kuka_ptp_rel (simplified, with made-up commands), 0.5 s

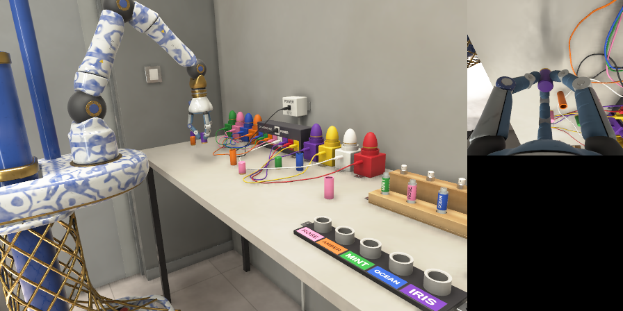R joints -13 21 -10 116 5 43 31, 464 34 105, 1 0 -100, 86 -52 1, 19, tips 0 -17 147, 16 8 148, -16 8 147. Torso joints 553. Base. Camera -77 -1142 360, 48 84 -26, 86 -51 -7

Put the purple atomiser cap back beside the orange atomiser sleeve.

PTP_REL {A1 9.62, A2 3.62, A3 -0.80, A4 2.61, A5 2.34, A6 -6.06, A7 -12.32}
GRIP(3.8)
